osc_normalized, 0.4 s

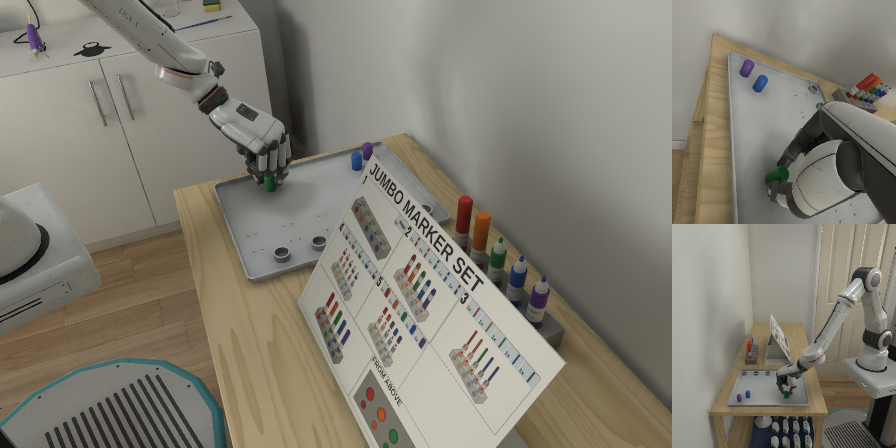R 583 -7 39, -1 -1 -100, 61 -79 0, 6, tips 22 48 177, 22 88 178, 9 62 94, -14 58 83, -30 58 75. Base. Camera 130 -900 715, 44 63 -64, 79 -61 -6

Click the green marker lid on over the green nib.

[0.008, -0.027, 0.374, 0.000, 0.000, 0.000, 1.00, 0.006, 0.045, -0.019, 0.012, -0.050, -0.019, 0.001, 0.007, -0.017, 0.002, 0.013, -0.017, -0.005, 0.006, -0.012, 0.000, 0.000, 0.000]
